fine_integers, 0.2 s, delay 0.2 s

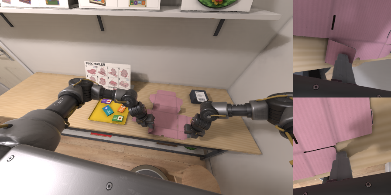R 427 -225 12, 0 0 -100, 0 -100 0, 0. L 425 41 53, 0 -43 -90, 0 -90 43, 0. Base. Head 11 49. Camera 127 14 700, 65 13 -75, 19 -98 0
42718,-22532,1210,-31396,75,56,0,42483,4098,5336,26942,-43,-10,0,0,0,0,1958,8502

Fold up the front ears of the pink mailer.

42692,-22368,1198,-31383,84,56,127,42565,1551,2239,25846,87,-18,39,5,1,1,1955,8502
